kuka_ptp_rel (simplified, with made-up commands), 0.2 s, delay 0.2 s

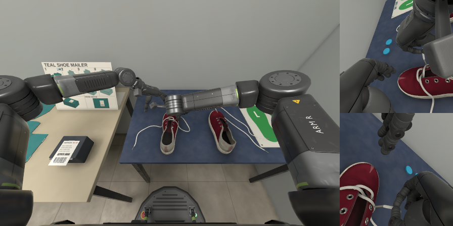R joints 96 17 -110 101 53 -85 101, 497 -57 105, -4 -15 -99, 97 -23 0, 0, tips 18 39 107, 19 52 109, 6 44 67, -10 42 60, -21 40 55. L joints 98 35 -105 87 112 -43 -19, 532 74 160, -8 -5 -100, -46 89 -1, 96, tips 15 13 123, 21 -106 124, 4 -106 125, -13 -107 121, -28 -105 102. Torso joints 274. Base. Head 0 46. Camera 101 1 601, 65 0 -76, 0 -100 0

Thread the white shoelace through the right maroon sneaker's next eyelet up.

R: PTP_REL {A1 -0.03, A2 -0.06, A3 0.03, A4 -0.04, A5 0.01, A6 -0.02, A7 0.02}
